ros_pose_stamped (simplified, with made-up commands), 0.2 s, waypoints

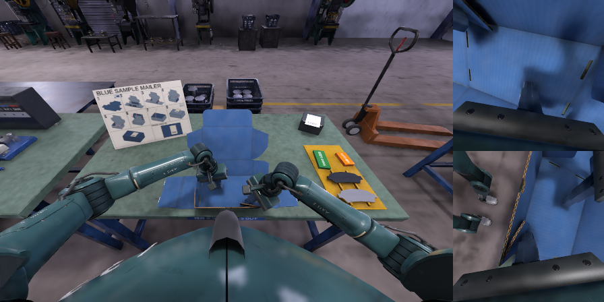R 370 -84 47, 10 36 -93, 84 47 28, 0. L 453 31 15, 1 -26 -96, 0 96 -26, 0. Base. Head 0 46. Camera 107 0 584, 70 0 -72, 0 -100 0
right_pose: {position: {x: 0.3704, y: -0.0839, z: 0.0467}, orientation: {x: -0.482, y: -0.855, z: -0.187, w: 0.044}}
right_gripper: {position: 0.0000}
left_pose: {position: {x: 0.4535, y: 0.0308, z: 0.0150}, orientation: {x: 0.001, y: 0.991, z: -0.133, w: 0.005}}
left_gripper: {position: 0.0000}
base: {forward: 0.0000, left: 0.0000, turn_left: 0.000}
head: {pan: 0.001, tilt: 0.802}

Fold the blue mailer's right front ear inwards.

right_pose: {position: {x: 0.3564, y: -0.0779, z: 0.0407}, orientation: {x: -0.487, y: -0.851, z: -0.189, w: 0.047}}
left_pose: {position: {x: 0.4532, y: 0.0310, z: 0.0025}, orientation: {x: -0.005, y: 0.991, z: -0.134, w: 0.003}}
base: {forward: -0.0002, left: -0.0003, turn_left: 0.000}
